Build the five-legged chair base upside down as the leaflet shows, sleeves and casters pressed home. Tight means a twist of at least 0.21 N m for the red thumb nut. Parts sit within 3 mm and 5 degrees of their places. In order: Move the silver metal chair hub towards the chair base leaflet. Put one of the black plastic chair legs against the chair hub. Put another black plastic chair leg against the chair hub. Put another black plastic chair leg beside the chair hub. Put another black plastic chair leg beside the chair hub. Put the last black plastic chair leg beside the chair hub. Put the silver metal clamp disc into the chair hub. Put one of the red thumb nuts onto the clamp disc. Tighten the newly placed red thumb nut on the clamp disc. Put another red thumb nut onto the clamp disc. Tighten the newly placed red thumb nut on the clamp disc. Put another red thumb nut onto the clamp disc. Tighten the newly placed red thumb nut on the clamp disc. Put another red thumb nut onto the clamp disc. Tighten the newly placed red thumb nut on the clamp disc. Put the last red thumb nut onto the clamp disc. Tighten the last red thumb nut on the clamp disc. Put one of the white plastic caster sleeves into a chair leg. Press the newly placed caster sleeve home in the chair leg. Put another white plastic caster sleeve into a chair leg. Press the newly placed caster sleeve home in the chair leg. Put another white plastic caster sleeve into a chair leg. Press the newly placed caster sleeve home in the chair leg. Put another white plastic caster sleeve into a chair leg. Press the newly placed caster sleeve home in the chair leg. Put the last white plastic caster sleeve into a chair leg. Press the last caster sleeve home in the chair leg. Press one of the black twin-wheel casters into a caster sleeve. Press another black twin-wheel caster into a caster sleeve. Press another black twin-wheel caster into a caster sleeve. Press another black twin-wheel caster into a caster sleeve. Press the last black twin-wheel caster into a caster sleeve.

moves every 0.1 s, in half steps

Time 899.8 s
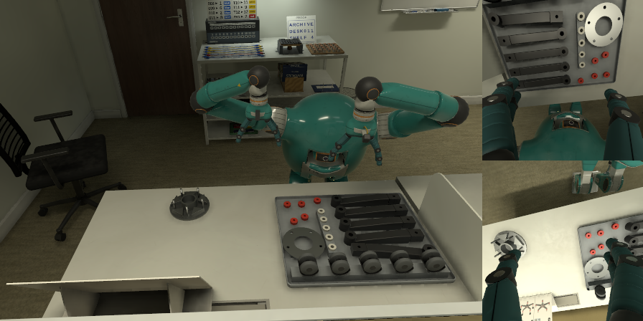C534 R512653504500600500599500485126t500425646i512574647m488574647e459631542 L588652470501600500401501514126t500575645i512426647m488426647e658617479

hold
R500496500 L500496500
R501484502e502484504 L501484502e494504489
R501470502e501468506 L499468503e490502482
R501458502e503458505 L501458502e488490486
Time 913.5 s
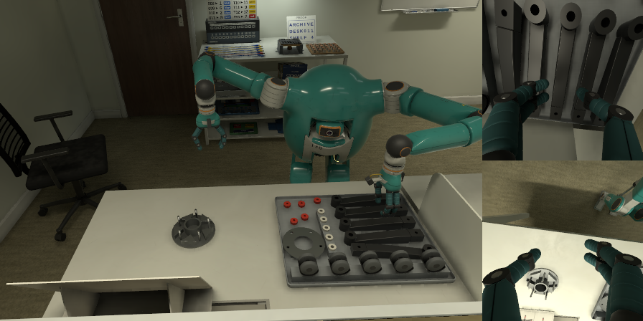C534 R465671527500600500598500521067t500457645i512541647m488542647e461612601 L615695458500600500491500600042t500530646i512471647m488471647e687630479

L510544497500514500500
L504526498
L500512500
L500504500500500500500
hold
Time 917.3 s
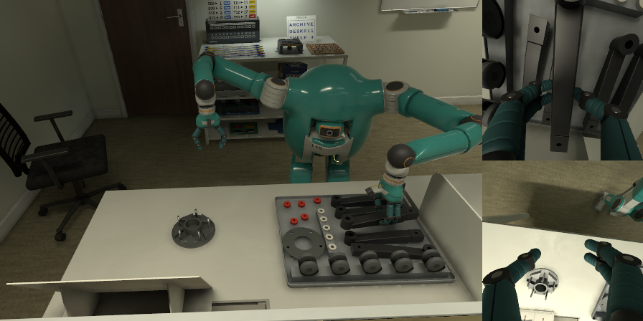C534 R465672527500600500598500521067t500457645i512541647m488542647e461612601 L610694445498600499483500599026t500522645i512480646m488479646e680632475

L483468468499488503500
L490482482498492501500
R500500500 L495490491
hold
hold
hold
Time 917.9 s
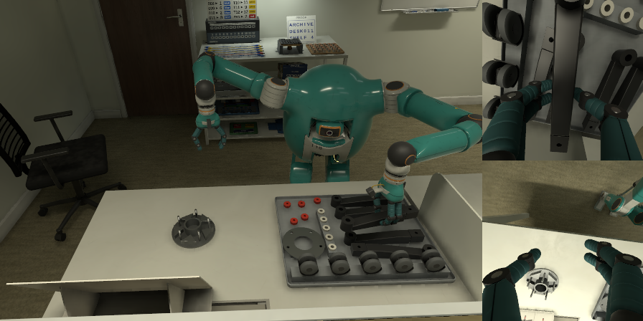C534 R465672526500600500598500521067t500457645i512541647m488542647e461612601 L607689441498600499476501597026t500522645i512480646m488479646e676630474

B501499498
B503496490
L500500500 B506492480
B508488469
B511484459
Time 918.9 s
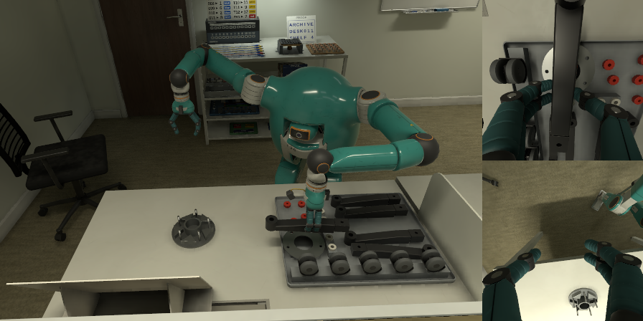C534 R434672561500600500599500490067t500457645i512541647m488542647e454612630 L544689435498600499507501600026t500522645i512480646m488479646e625630447

B520469423
B520468422
B520468423
B519469425
B519471428
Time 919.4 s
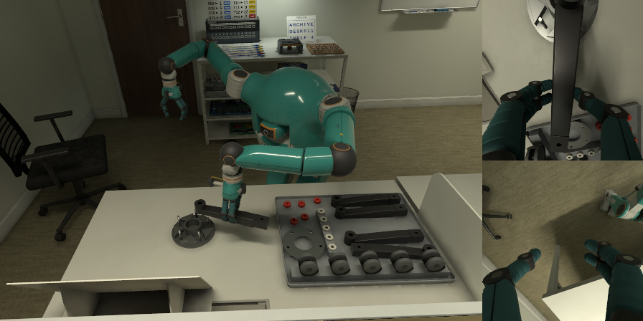C534 R416672601500600500592500461067t500457645i512541647m488542647e455612661 L484689449498600500536501593026t500522645i512480646m488479646e565630437

B518473432
B516475438
B514478445
B512482453
L502498499501500502500 B510486463
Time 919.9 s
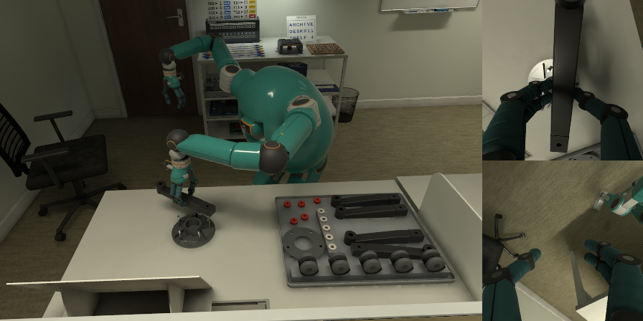C534 R411672633500600500582500442067t500457645i512541647m488542647e463612684 L445689469498600501555501583026t500522645i512480646m488479646e519630441

B508489473
B505493483
hold
hold
hold
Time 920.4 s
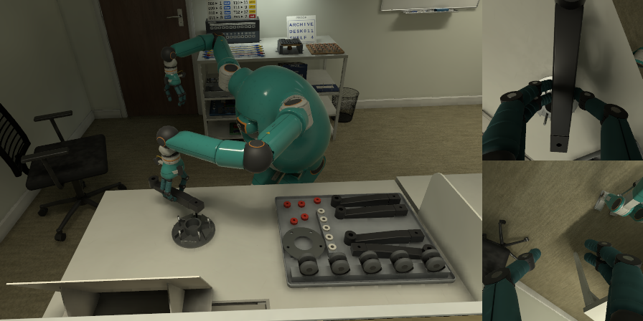C534 R411671639500600500579500439067t500457645i512541647m488542647e466612690 L438689474497600501559501581026t500522645i512480646m488479646e508630443

hold
hold
hold
hold
L478502498501494502500
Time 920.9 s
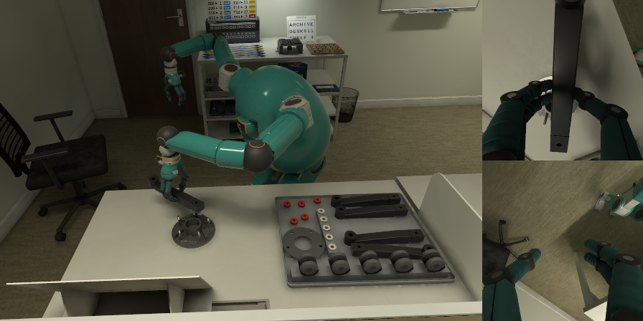C534 R411672639500600500579500439067t500457645i512541647m488542647e466612690 L437689474497600501558501581026t500522645i512480646m488479646e508630443

L453506498501488502500
L433510498501482502500
L423514496501478502500
L430518497502480504500
L444520498502484504500
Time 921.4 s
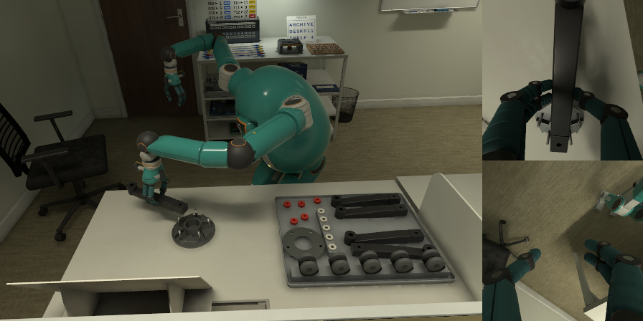C534 R411672639500600500579500439067t500457645i512541647m488542647e466612690 L419694473495600502543500590026t500522645i512480646m488479646e495634451

L470520498501490502500
L490516499
L499508498
hold
hold
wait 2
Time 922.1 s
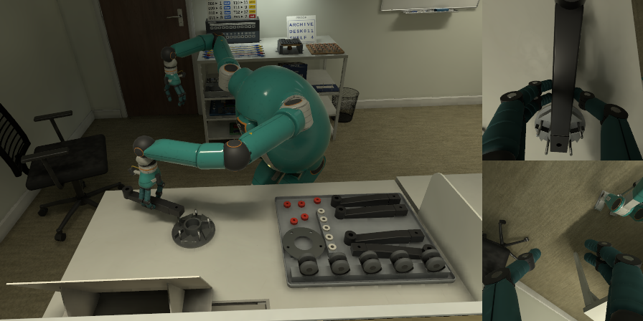C534 R411672639500600500579500439067t500457645i512541647m488542647e466612690 L417697473495600502541500591026t500522645i512480646m488479646e492636454

L501510502497500504500
L502522504496498505500
L501522502
L500518500t500472487i500524490
L500520500
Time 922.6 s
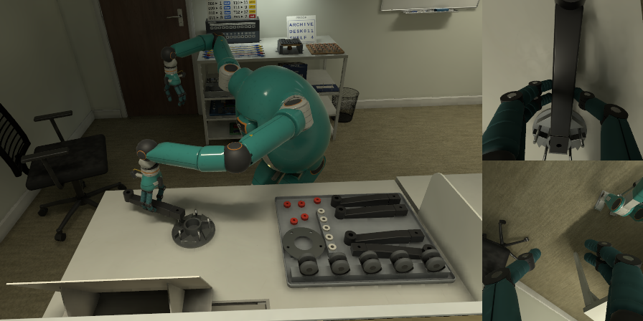C534 R411672639500600500579500439067t500457645i512541647m488542647e466612690 L417701473493600500540503592026t500522645i512480647m488479646e493638453

L500526500
L500532500
L500534500
L498532501499500498500
L498528501498500496500
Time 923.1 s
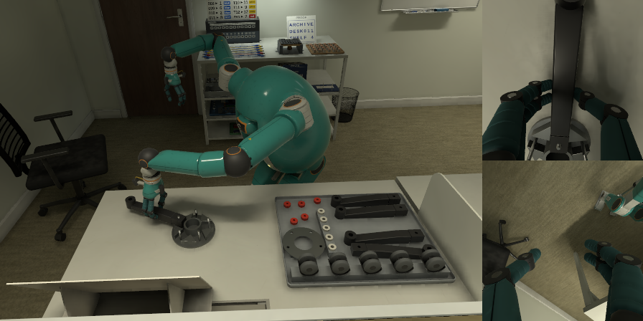C534 R411672639500600500579500439067t500457645i512541647m488542647e466612690 L417709473493600500540503592026t500522645i512480647m488479646e492642454

L498520501497500495500
L499512503497500495500
L500504500
L500500500
hold
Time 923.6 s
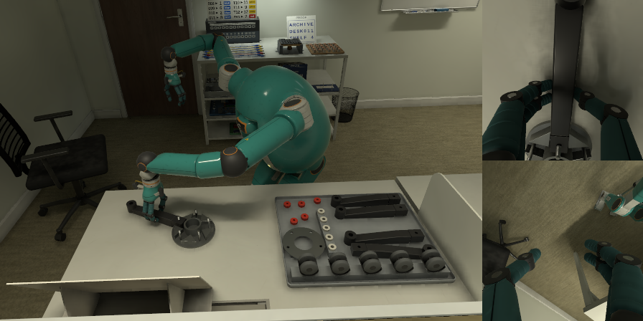C534 R411672639500600500579500439067t500457645i512541647m488542647e466612690 L417713473497600498540503592026t500522645i512480647m488479646e490644456

hold
L501500502500502500500
hold
hold
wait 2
L501498502500502500500
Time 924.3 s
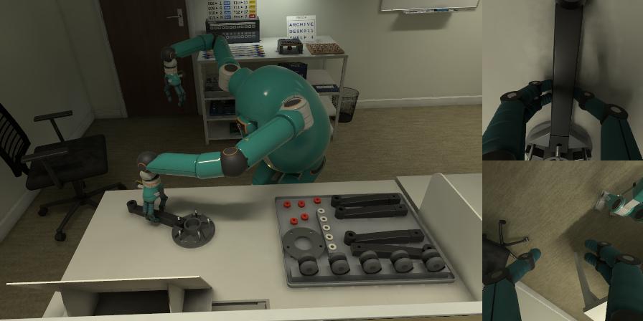C534 R411672639500600500579500439067t500457645i512541647m488542647e466612690 L417713473497600498541503591026t500522645i512480647m488479646e490644456

hold
L501498502500502500500
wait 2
Lt500478492i500519493m500516495
Lt500492498i500507498m500506499
Lt500501500i500499500m500499500
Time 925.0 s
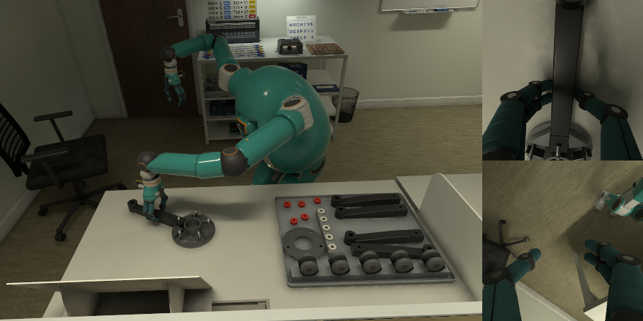C534 R411672639500600500579500439067t500457645i512541647m488542647e466612690 L417713474497600498542503591026t500522645i512480647m488479646e490644456

Lt500502500i500498500m500498500
Lt500503500i500497500m500497500
Lt500503500i500496500m500496500
L500500500t500506500i500493500m500494500
Lt500504500
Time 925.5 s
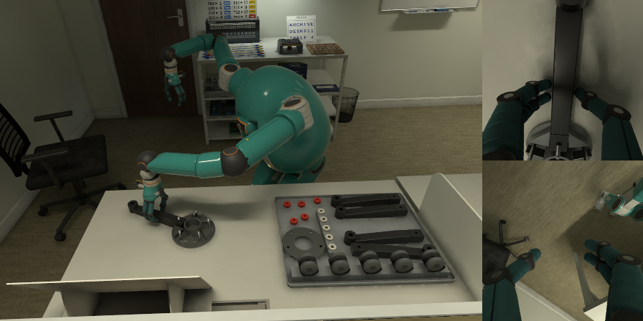C534 R411672639500600500579500439067t500457645i512541647m488542647e466612690 L417713474497600498542503591037t500528645i512474647m488474647e490644456

Lt500503500
Lm500498500
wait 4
L500498500
L500488500
L500476500
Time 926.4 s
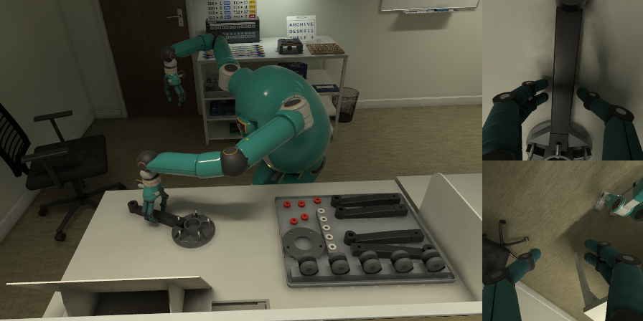C534 R411672639500600500579500439067t500457645i512541647m488542647e466612690 L417712474497600498542503591043t500531645i512470647m488470647e490643456

L500466500
L500464500
L499476498
hold
L500500500
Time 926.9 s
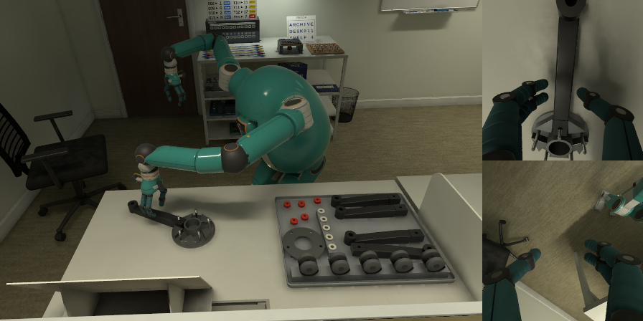C534 R411672639500600500579500439067t500457645i512541647m488542647e466612690 L417706474497600498542503591043t500531645i512470647m488470647e491640456

hold
L500498500
L500482500
L498470501
L496480505503502496500
L494496506503504494500
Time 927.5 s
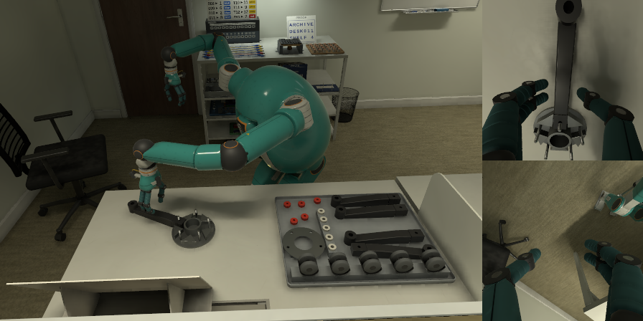C534 R411672639500600500579500439067t500457645i512541647m488542647e466612690 L416701474499600499543501590043t500531645i512470647m488470647e490638456

L495508503
L498512501
hold
hold
L500500500
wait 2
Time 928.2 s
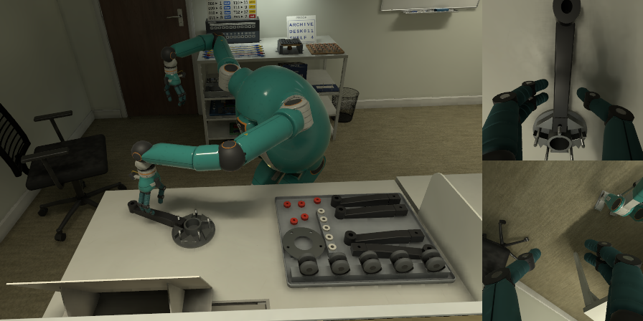C534 R411672639500600500579500439067t500457645i512541647m488542647e466612690 L416703475500600500544500590043t500531645i512470647m488470647e489639457

L501520497
L501538497
L499540498
L499534498
L500528500
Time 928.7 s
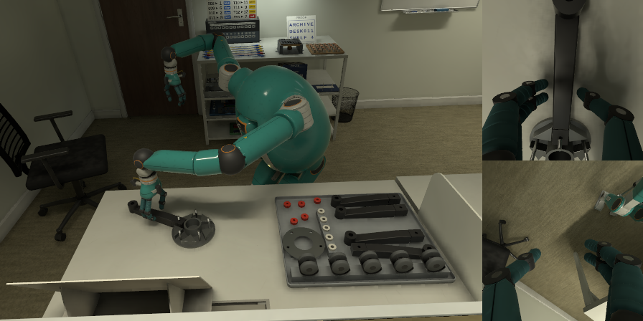C534 R411672639500600500579500439067t500457645i512541647m488542647e466612690 L416711474500600500544500590043t500531645i512470647m488470647e488643458

L500520500
L500510500
hold
hold
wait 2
Lt500495500i500506500m500505500
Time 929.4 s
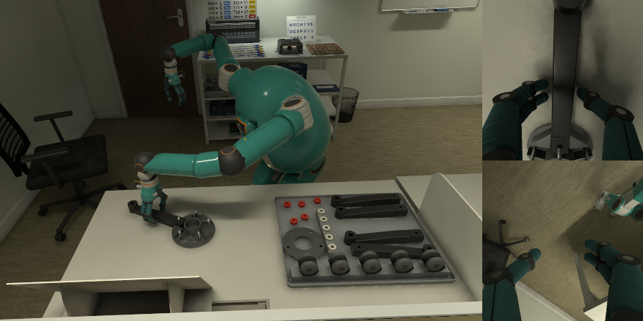C534 R411672639500600500579500439067t500457645i512541647m488542647e466612690 L416714474500600500544500590043t500531646i512470647m488470647e488644458

hold
Lt500495500i500506500m500505500
Lt500495500i500506500m500505500
Lt500495500i500506500m500505500
Lt500499500i500506500m500505500
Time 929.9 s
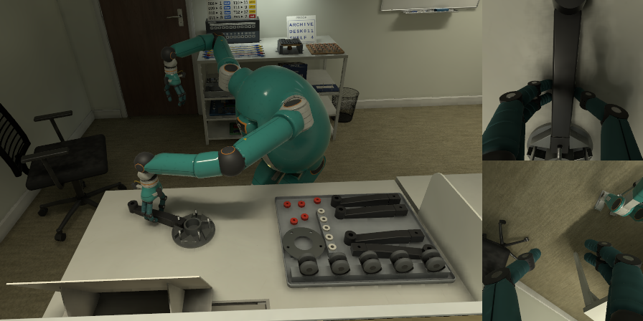C534 R411672639500600500579500439067t500457645i512541647m488542647e466612690 L416714474500600500544500590029t500524646i512478647m488478647e488644458

Lt500501500i500501499m500505500
Lt500490497i500508497m500506498
Lt500478492i500515494m500513495
Lt500471487i500521492m500518492
Lm500519493
Li500521492m500519493
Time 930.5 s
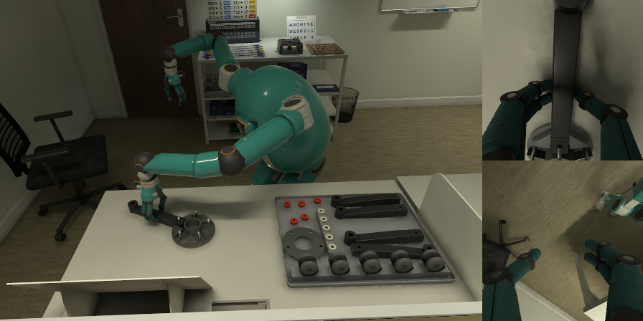C534 R411672639500600500579500439067t500457645i512541647m488542647e466612690 L416714474500600500544500590026t500522645i512479647m488479646e488644458

Li500522492
hold
hold
L499500498502496499500
L497500495502494499500
hold
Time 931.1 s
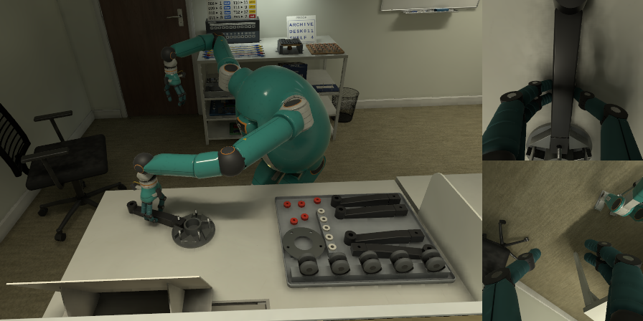C534 R411672639500600500579500439067t500457645i512541647m488542647e466612690 L416714474500600501541500591026t500522645i512480647m488479646e488644458

hold
hold
hold
hold
hold
L500500500500498500500
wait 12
Lt500486496i500511497m500510497
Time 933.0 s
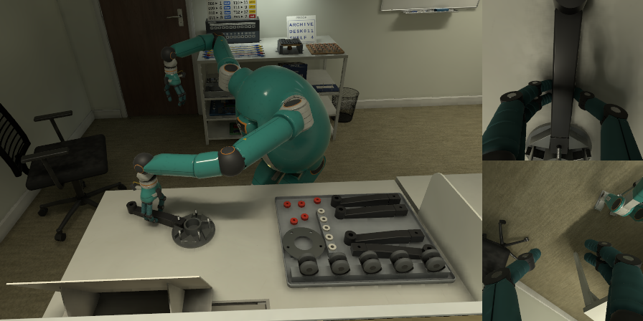C534 R411672639500600500579500439067t500457645i512541647m488542647e466612690 L416714474500600500541500591026t500522645i512479647m488479646e488644458

Lt500501500i500501500m500501500
L499500498t500501500i500499500m500499500
Lt500502500i500497500m500497500
L500500500t500502500i500496500m500496500
Lt500506500i500492500m500493500
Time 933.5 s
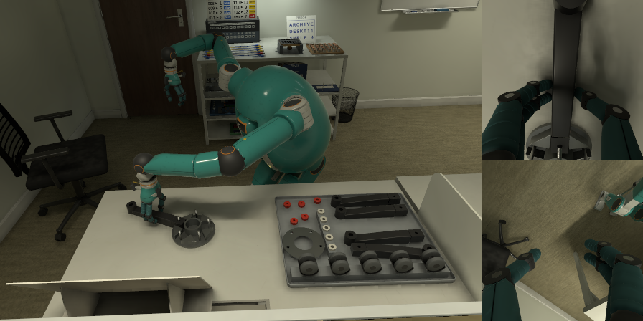C534 R411672639500600500579500439067t500457645i512541647m488542647e466612690 L416714473500600500541500591033t500526646i512476647m488476646e488644459

Lt500506500m500494500
Lt500504500
hold
Lm500499500
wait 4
L500492500
L500482500
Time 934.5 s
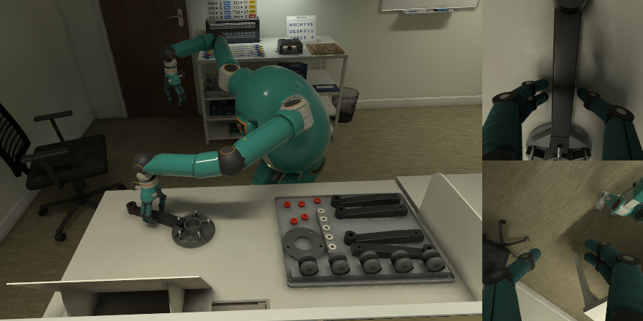C534 R411672639500600500579500439067t500457645i512541647m488542647e466612690 L416713473500600500541500591044t500531646i512470647m488470647e488644458

L500472500
L500464500
L500468500
hold
L500498500
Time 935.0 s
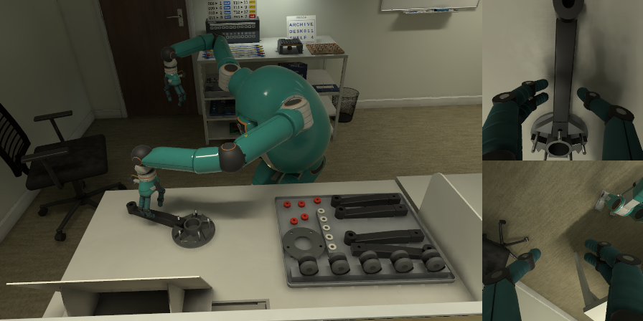C534 R411672639500600500579500439067t500457645i512541647m488542647e466612690 L416706473500600500541500591044t500531646i512470647m488470647e488641458

hold
hold
L512486489500504500500t500504500i500496500m500496500
L524470478500510500500
L536456467500516500500
L544448460500520500500
